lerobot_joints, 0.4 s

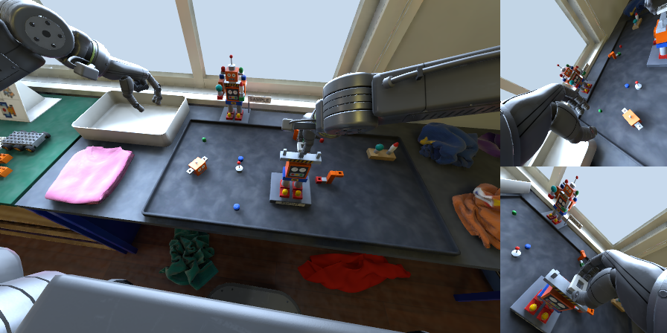R joints 130 32 -123 126 72 -62 96, 466 -75 222, -1 1 -100, 100 4 -1, 23, tips 12 22 104, 20 57 105, 5 58 105, -9 35 47, -18 35 43. L joints 116 76 -100 107 100 -66 1, 499 321 281, 0 0 -100, -87 50 0, 30, tips 13 -18 104, 20 -60 105, 5 -61 105, -9 -34 55, -18 -33 49. Torso joints 610. Base. Camera 127 12 553, 61 8 -79, 14 -99 0
{"right_j1.pos": 129.8, "right_j2.pos": 32.2, "right_j3.pos": -122.8, "right_j4.pos": 126.1, "right_j5.pos": 72.2, "right_j6.pos": -61.7, "right_j7.pos": 95.9, "right_grip.pos": 29, "right_thumb_x.pos": 12.3, "right_thumb_y.pos": 21.8, "right_thumb_z.pos": 104.1, "right_index_x.pos": 19.7, "right_index_y.pos": 57.3, "right_index_z.pos": 105.5, "right_middle_x.pos": 5.0, "right_middle_y.pos": 57.6, "right_middle_z.pos": 104.9, "right_ring_x.pos": -8.5, "right_ring_y.pos": 34.9, "right_ring_z.pos": 47.1, "right_little_x.pos": -18.3, "right_little_y.pos": 34.6, "right_little_z.pos": 43.0, "left_j1.pos": 115.9, "left_j2.pos": 76.4, "left_j3.pos": -99.9, "left_j4.pos": 107.0, "left_j5.pos": 99.7, "left_j6.pos": -65.6, "left_j7.pos": 1.2, "left_grip.pos": 37, "left_thumb_x.pos": 12.7, "left_thumb_y.pos": -17.9, "left_thumb_z.pos": 104.4, "left_index_x.pos": 20.0, "left_index_y.pos": -60.4, "left_index_z.pos": 105.0, "left_middle_x.pos": 5.2, "left_middle_y.pos": -60.6, "left_middle_z.pos": 104.9, "left_ring_x.pos": -8.7, "left_ring_y.pos": -33.9, "left_ring_z.pos": 55.1, "left_little_x.pos": -17.8, "left_little_y.pos": -33.3, "left_little_z.pos": 49.5, "t1.pos": 610.0, "forward.pos": 0.0, "left.pos": 0.0, "turn_left.pos": 0.0}

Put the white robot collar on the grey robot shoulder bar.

{"right_j1.pos": 128.2, "right_j2.pos": 32.0, "right_j3.pos": -123.4, "right_j4.pos": 126.3, "right_j5.pos": 70.0, "right_j6.pos": -61.4, "right_j7.pos": 97.8, "right_grip.pos": 10, "right_thumb_x.pos": 13.7, "right_thumb_y.pos": 38.2, "right_thumb_z.pos": 99.5, "right_index_x.pos": 18.7, "right_index_y.pos": 48.5, "right_index_z.pos": 103.3, "right_middle_x.pos": 5.3, "right_middle_y.pos": 49.8, "right_middle_z.pos": 102.6, "right_ring_x.pos": -8.8, "right_ring_y.pos": 34.3, "right_ring_z.pos": 47.6, "right_little_x.pos": -17.9, "right_little_y.pos": 34.6, "right_little_z.pos": 43.2, "left_j1.pos": 115.9, "left_j2.pos": 76.4, "left_j3.pos": -99.9, "left_j4.pos": 107.0, "left_j5.pos": 99.7, "left_j6.pos": -65.6, "left_j7.pos": 1.2, "left_grip.pos": 37, "left_thumb_x.pos": 12.8, "left_thumb_y.pos": -17.9, "left_thumb_z.pos": 104.4, "left_index_x.pos": 20.0, "left_index_y.pos": -60.3, "left_index_z.pos": 105.0, "left_middle_x.pos": 5.2, "left_middle_y.pos": -60.3, "left_middle_z.pos": 105.7, "left_ring_x.pos": -8.7, "left_ring_y.pos": -33.9, "left_ring_z.pos": 55.1, "left_little_x.pos": -18.4, "left_little_y.pos": -33.2, "left_little_z.pos": 49.0, "t1.pos": 610.0, "forward.pos": 0.1, "left.pos": 0.0, "turn_left.pos": 0.0}
